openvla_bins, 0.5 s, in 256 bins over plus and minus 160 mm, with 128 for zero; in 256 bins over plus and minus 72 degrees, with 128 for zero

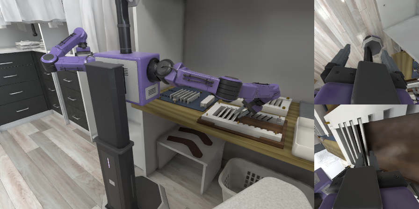R 479 57 1024, -47 58 66, 64 74 -19, 19. L -547 -314 1335, 2 92 40, 96 -13 24, 94. Base. Camera 528, -2 -92 -40

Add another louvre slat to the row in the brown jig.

100 88 161 121 132 121 51 128 128 128 128 128 128 255 128 128 128
